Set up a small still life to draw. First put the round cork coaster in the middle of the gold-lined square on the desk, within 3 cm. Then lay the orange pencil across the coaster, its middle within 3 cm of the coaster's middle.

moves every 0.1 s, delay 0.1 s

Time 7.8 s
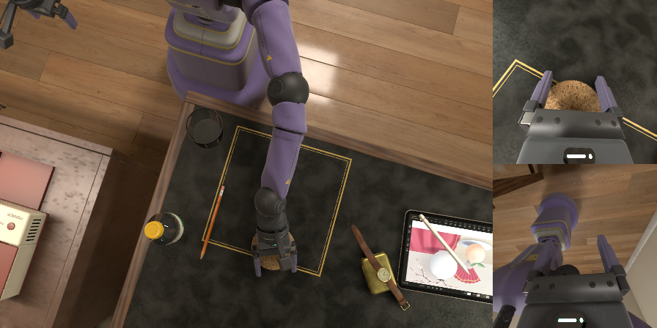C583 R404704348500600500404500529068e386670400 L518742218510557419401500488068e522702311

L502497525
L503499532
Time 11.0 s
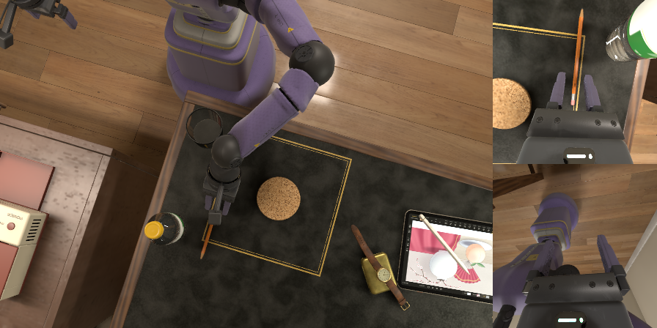C583 R404704348500600500404500528068e386670400 L484737252483581443404500529029e531686319

L498514502
L500512502
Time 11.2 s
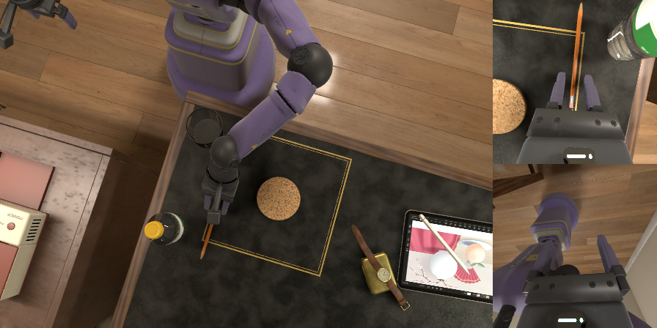C583 R404704348500600500404500528068e386670400 L483740252483581443404500529029e530687318

L500507502
hold
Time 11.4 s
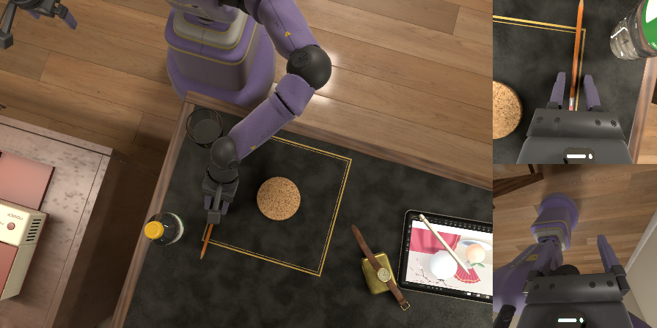C583 R404704348500600500404500528068e386670400 L483742252483581443404500529029e530688318

hold
L500500502501500500478
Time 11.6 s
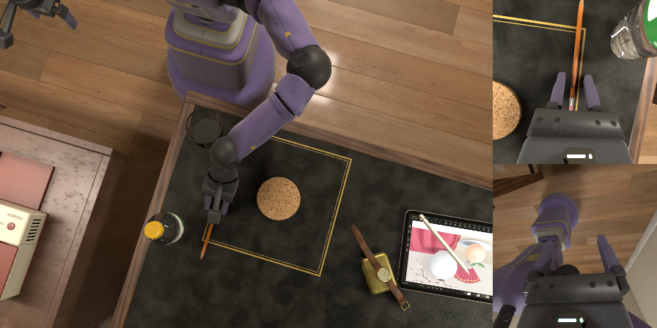C583 R404704348500600500404500528068e386670400 L483743252483581443404500529029e530688317

hold
L501500502500500500500
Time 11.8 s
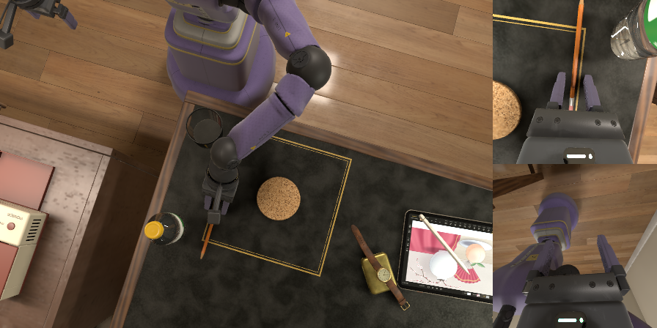C583 R404704348500600500404500528068e386670400 L483743252483581444404500529029e530688317

hold
hold
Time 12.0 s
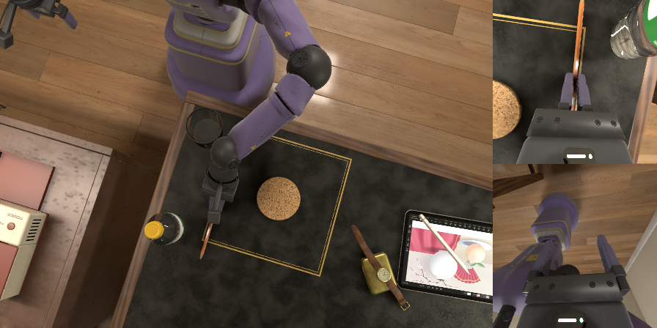C583 R404704348500600500404500528068e386670400 L483743253483581444404500529006e530688317

L500500500500500500497
hold
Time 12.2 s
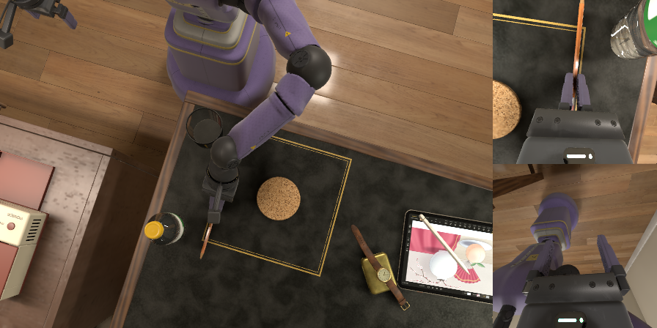C583 R404704348500600500404500529068e386670400 L483743253483581444404500529006e530688318

hold
L501500501500500500506
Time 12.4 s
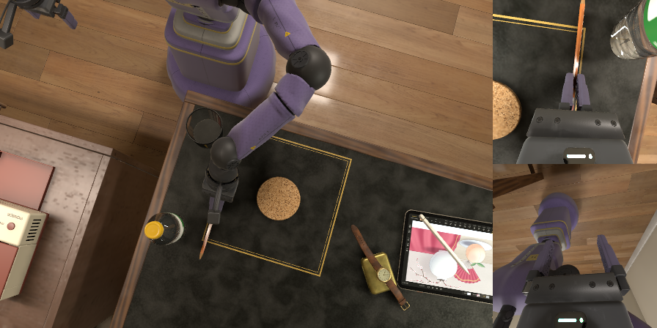C583 R404704348500600500404500528068e386670400 L483743252483581444404500529005e530688317

hold
hold
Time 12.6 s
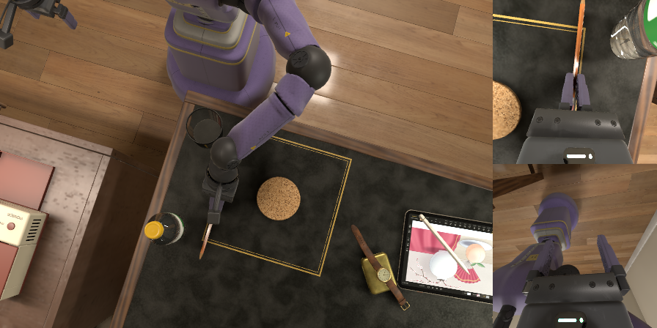C583 R404704348500600500404500528068e386670400 L483743252483581444404500529005e530688317

hold
hold
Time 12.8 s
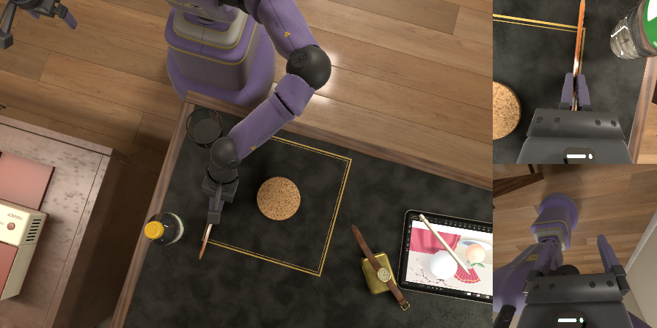C583 R404704348500600500404500529068e386670400 L483743252483581444404500529006e530688317

L503492502
L507484503
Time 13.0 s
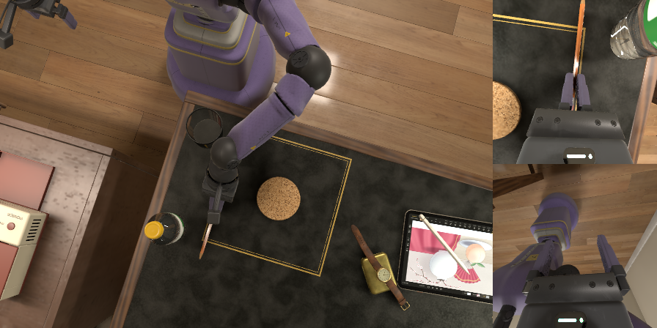C583 R404704348500600500404500528068e386670400 L483742252483581444404500529006e530688317

L515479506
L523478510
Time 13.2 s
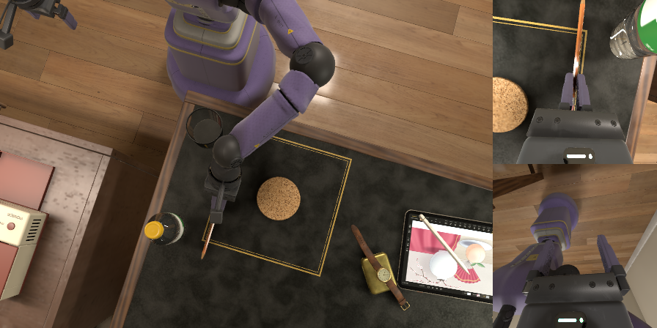C583 R404704347500600500404500528068e386670400 L485738253483581444404500529006e531687319

L532482513
L538488514
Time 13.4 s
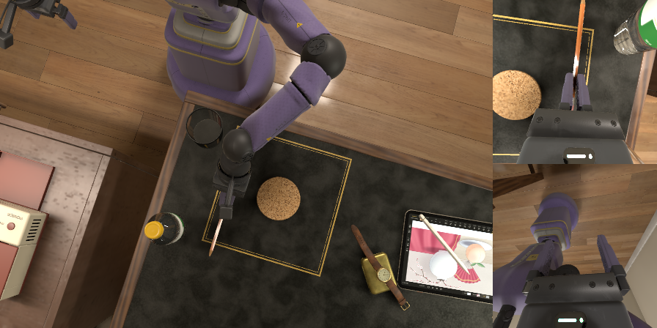C583 R404704348500600500404500528068e386670400 L491734255483581444404500529006e536685322

L541493514
L542498515
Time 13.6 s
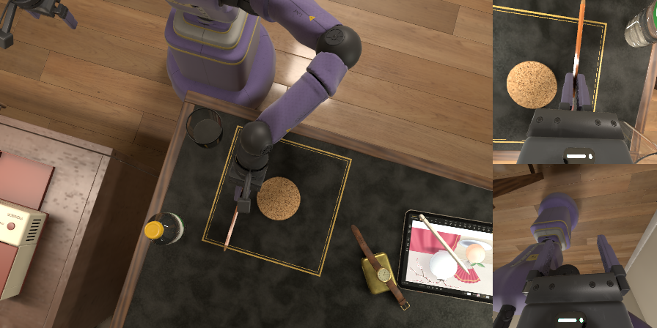C583 R404704348500600500404500528068e386670400 L500731258482581443404500529006e544686326

L540505515
L538511514
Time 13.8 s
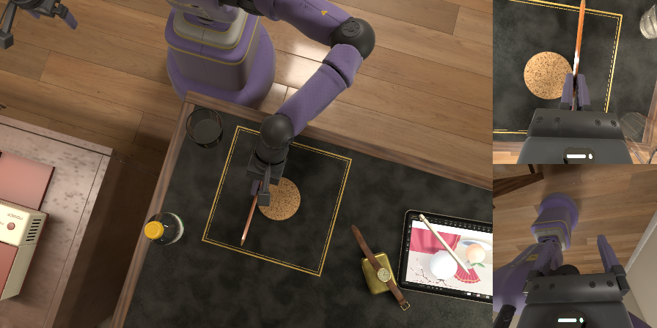C583 R404704348500600500404500528068e386670400 L509732262482581443404500529006e551689332

L530515511
L520518508
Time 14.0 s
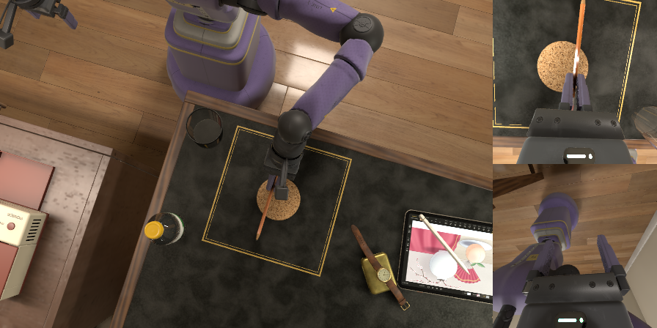C583 R404704348500600500404500528068e386670400 L517735264482581444404499529006e556695337

L512516505
L505511503
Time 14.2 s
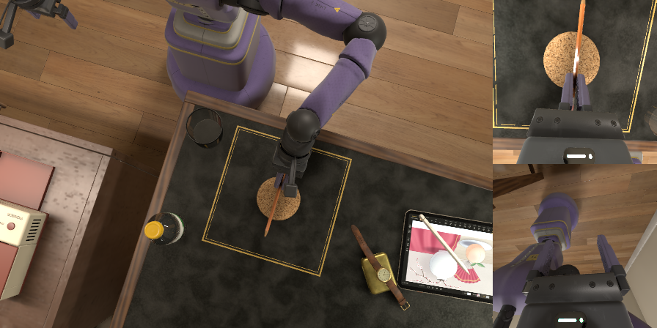C583 R404704348500600500404500528068e386670400 L521739265483581444404500529006e559699339

L501505502
hold
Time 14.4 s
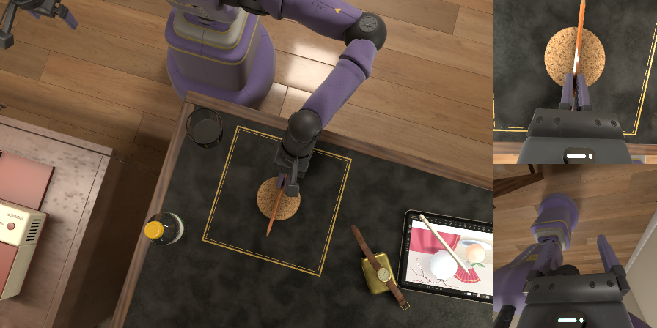C583 R404704348500600500404500528068e386670400 L521741266483581444404500529006e560700340

hold
hold
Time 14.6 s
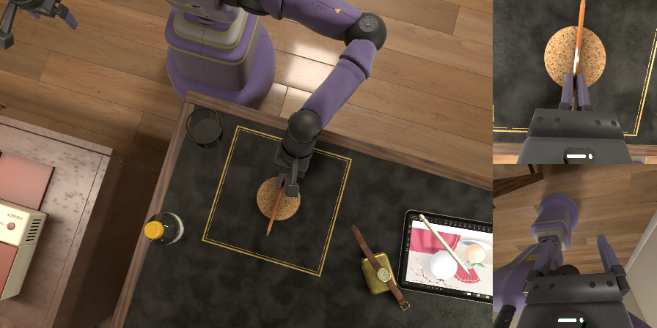C583 R404704348500600500404500528068e386670400 L521741266483581444404500529006e560701340

hold
hold
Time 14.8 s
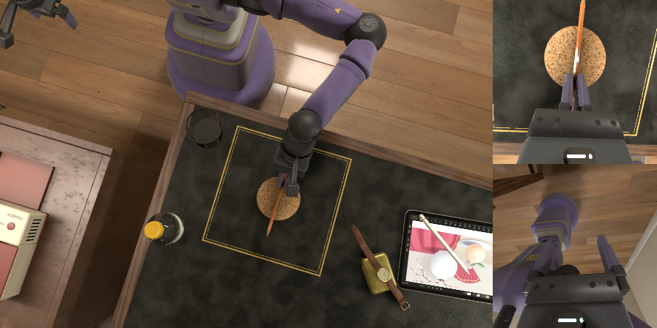C583 R404704348500600500404500528068e386670400 L521741266483581444404500529006e560701340

L500499500
hold
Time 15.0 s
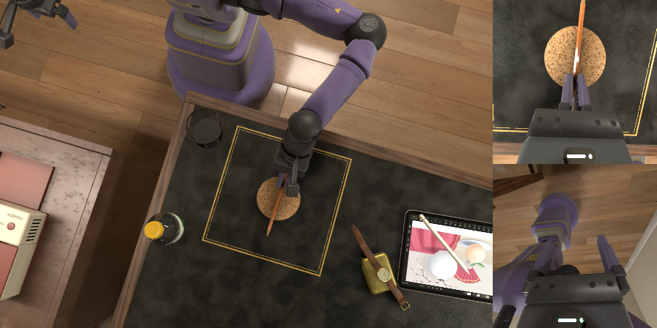C583 R404704348500600500404500528068e386670400 L521741266483581444404500529006e560701340

hold
L500499501
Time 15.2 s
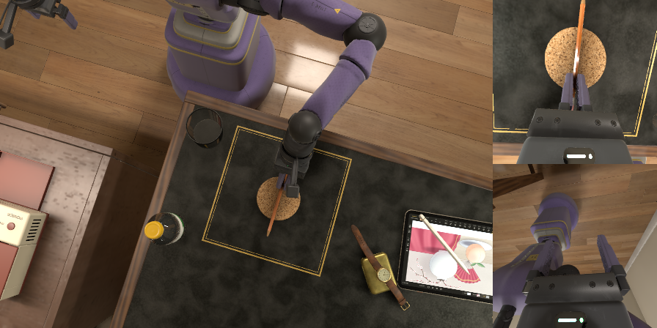C583 R404704348500600500404500528068e386670400 L521741265483581444404500529006e560700340

hold
L499499501500500500525
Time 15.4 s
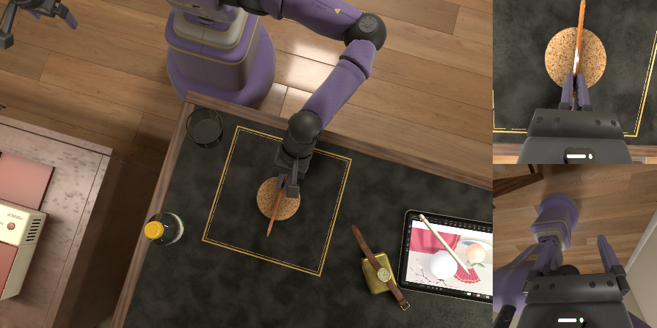C583 R404704348500600500404500528068e386670400 L521741265483581444404500529006e560700340

hold
hold
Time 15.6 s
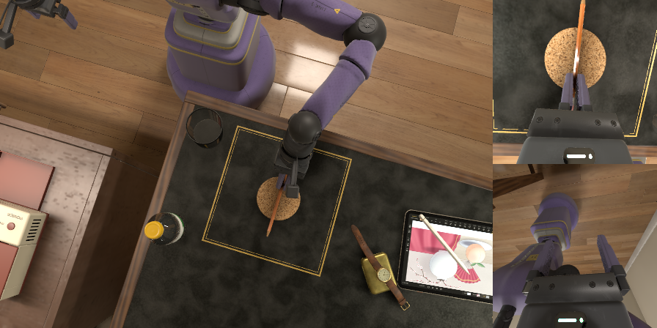C583 R404704348500600500404500528068e386670400 L521741265483581444404500529006e560700339

hold
hold
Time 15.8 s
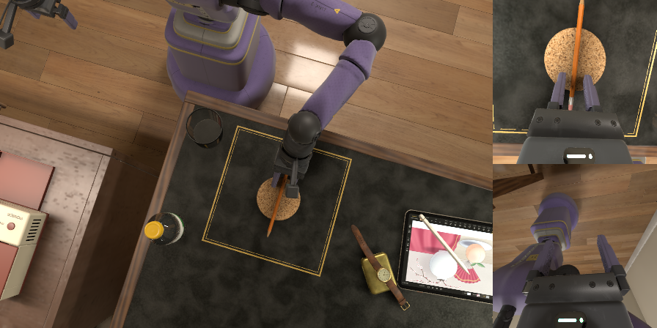C583 R404704348500600500404500528068e386670400 L521741265483581444404500529031e560700339

hold
L500498502
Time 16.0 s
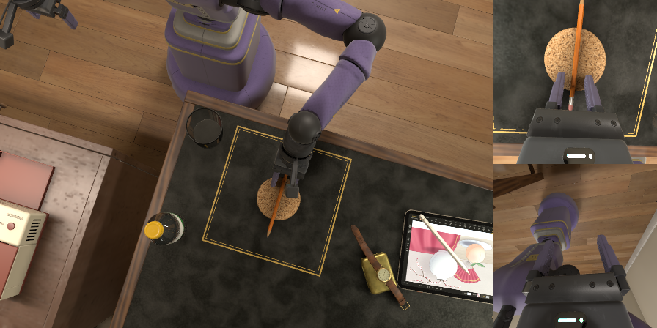C583 R404704348500600500404500528068e386670400 L521741265483581444404500529031e560700339

L500492502
L500484503
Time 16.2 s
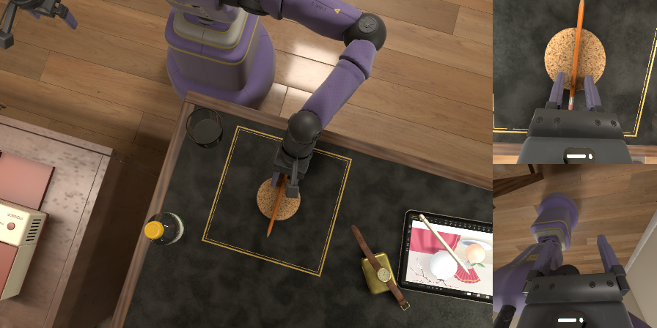C583 R404704348500600500404500528068e386670400 L521741265483581444404500529031e560700339

L499473506
L499463510
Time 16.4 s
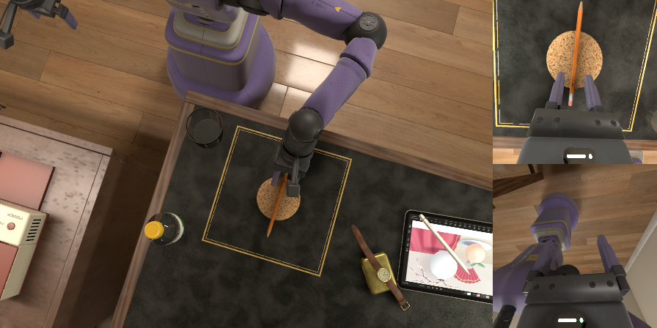C583 R404704348500600500404500528068e386670400 L521736266483581444404500529031e560700340

L498460516
L497461520
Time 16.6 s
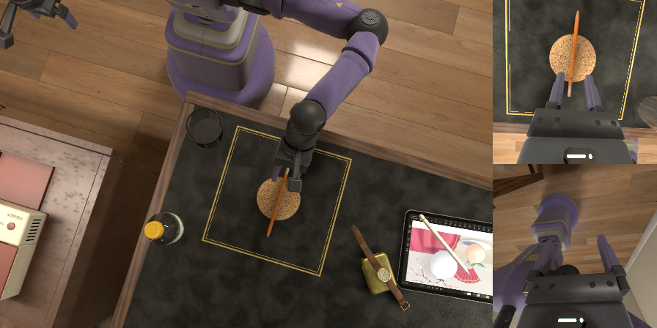C583 R404704348500600500404500528068e386670400 L521728268483581444404500529031e560698341

L498470518
L498480515
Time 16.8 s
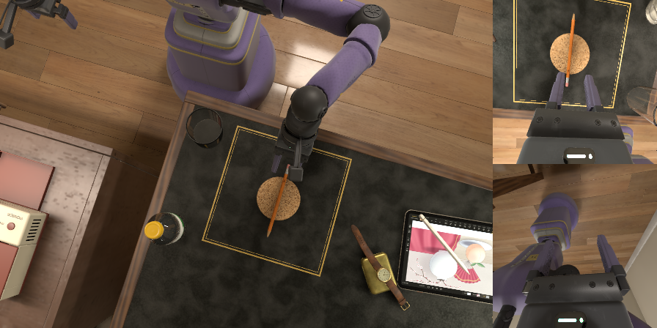C583 R404704348500600500404500528068e386670400 L520720272483581443404500529031e561697342

L499490509
hold
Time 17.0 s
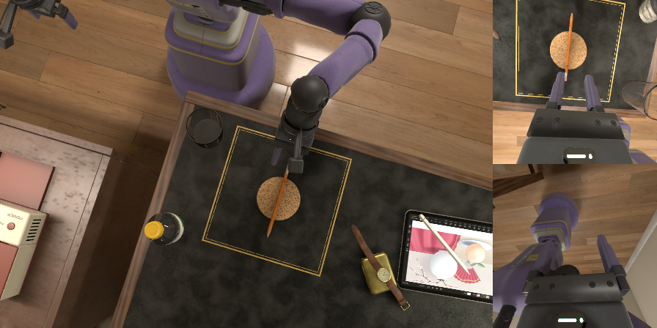C583 R404704348500600500404500528068e386670400 L520716275483581444404500529031e561697343

hold
hold
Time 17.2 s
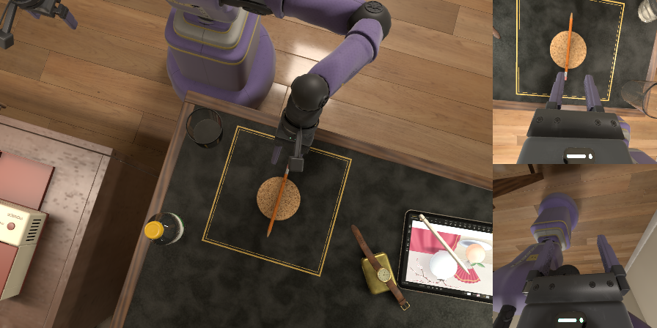C583 R404704348500600500404500528068e386670400 L520716275483581444404500529031e561697343

hold
hold
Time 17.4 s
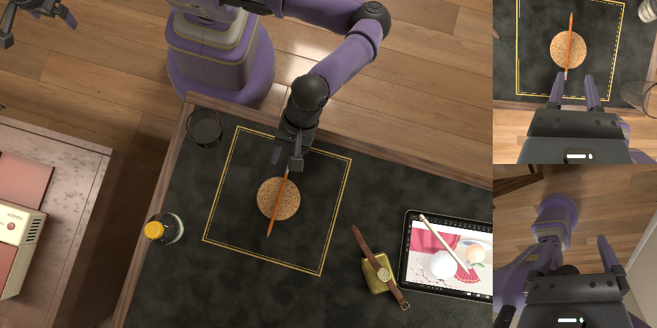C583 R404704348500600500404500528068e386670400 L520716275483581444404500529031e561697343

hold
hold
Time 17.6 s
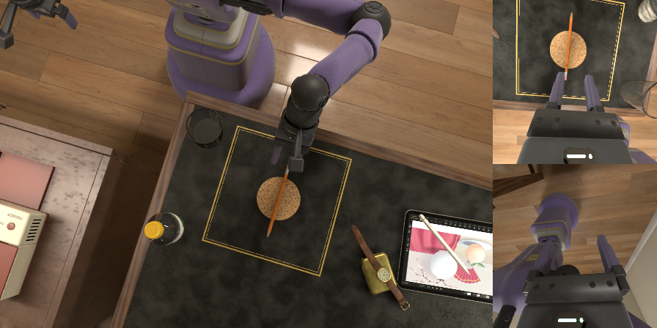C583 R404704348500600500404500528068e386670400 L520716275483581444404500529031e561697343

hold
hold
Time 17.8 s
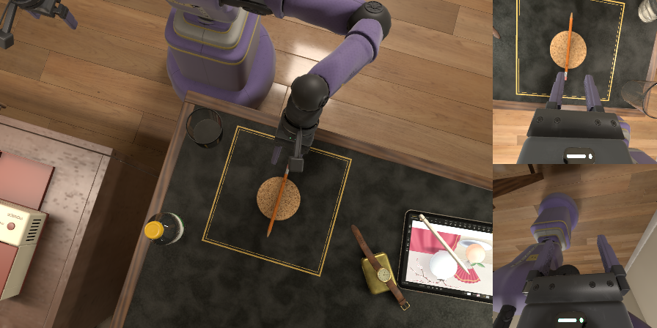C583 R404704348500600500404500528068e386670400 L520716275483581444404500529031e561697343

hold
hold
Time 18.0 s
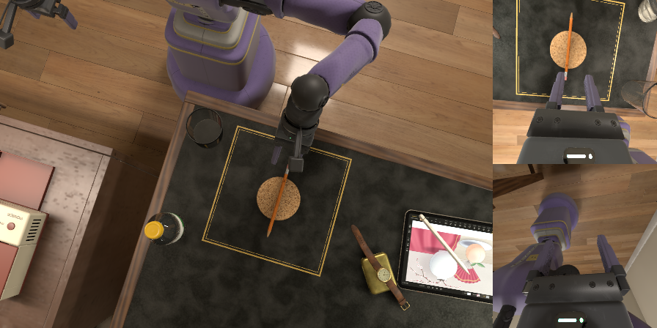C583 R404704348500600500404500528068e386670400 L520716275483581444404500529031e561697343

hold
hold
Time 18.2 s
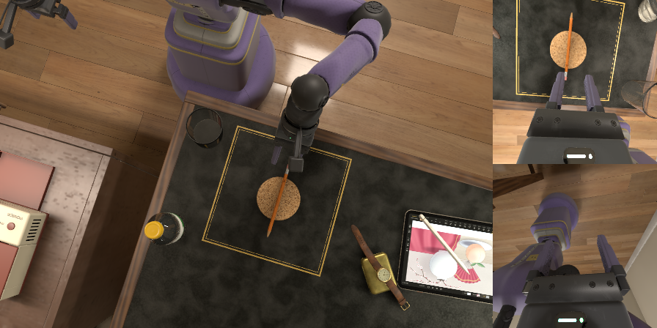C583 R404704348500600500404500528068e386670400 L520716275483581444404500529031e561697343

hold
hold
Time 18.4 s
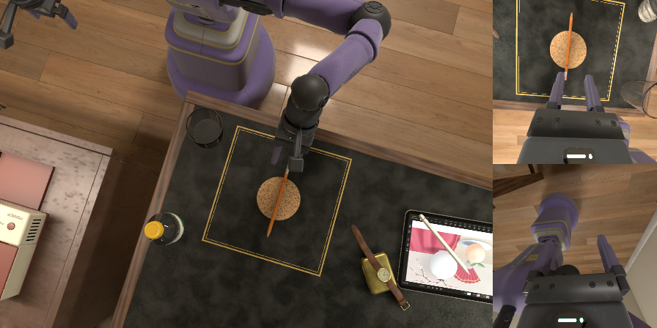C583 R404704348500600500404500528068e386670400 L520716275483581444404500529031e561697343

done
